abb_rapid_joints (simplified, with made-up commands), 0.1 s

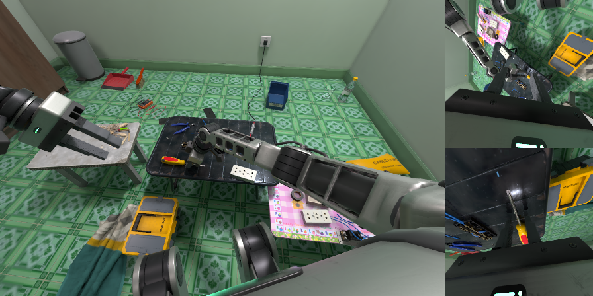R joints 46 4 -58 45 59 -53 -41, 543 11 305, 18 43 -88, -92 39 0, 27. L joints 43 44 -26 108 96 -100 41, 405 164 603, -9 -59 -80, 12 79 -60, 49. Torso joints 21. Base. Head -15 50. Camera 114 -19 889, 62 -16 -77, -25 -97 0
T_ROB_R: MoveAbsJ [45.8,3.8,-57.8,45.2,59.1,-53.1,-40.5], v10, fine, tool0;
T_ROB_R: g_MoveTo 26.5;
T_ROB_L: MoveAbsJ [43.0,44.5,-26.4,107.6,95.7,-99.8,40.6], v10, fine, tool0;
T_ROB_L: g_MoveTo 49.0;
Set_torso [21.1];
Set_base [0.0,0.0,0.0];
Set_head [-14.5,50.5];

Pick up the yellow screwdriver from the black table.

T_ROB_R: MoveAbsJ [45.8,2.9,-57.7,43.2,59.3,-52.2,-41.6], v80, fine, tool0;
Set_base [0.0,-0.1,0.0];
